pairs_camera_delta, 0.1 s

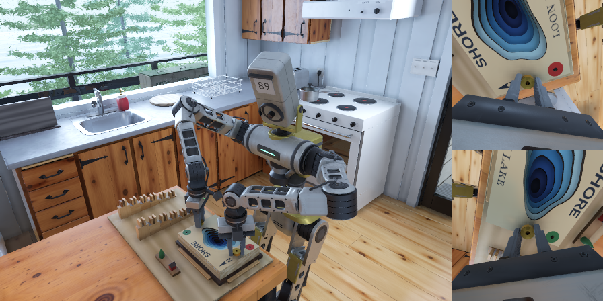R -96 260 1172, 3 91 41, -26 41 -88, 27. L 33 323 1028, 3 91 42, 100 -7 7, 26. Base. Camera 802, -3 -91 -42

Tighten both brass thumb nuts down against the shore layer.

R: position x=+0 y=+1 z=+2 rotation rx=+1.0 ry=+24.8 rz=+11.2 grip=-27 | L: position x=+0 y=+2 z=-1 rotation rx=+1.1 ry=+25.1 rz=+11.3 grip=-10 | base forward=+0 left=+0 turn_left=+0.0
